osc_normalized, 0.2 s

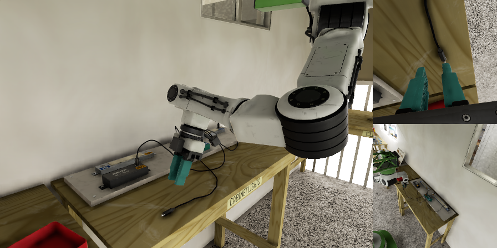R 636 274 93, 11 35 -93, -96 29 0, 24. Base. Camera 245 740 416, 59 -77 -26, -79 -61 0

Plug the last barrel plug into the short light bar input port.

[-0.014, 0.049, -0.082, 0.012, -0.005, 0.227, 0.48, 0.000, 0.000, 0.000]
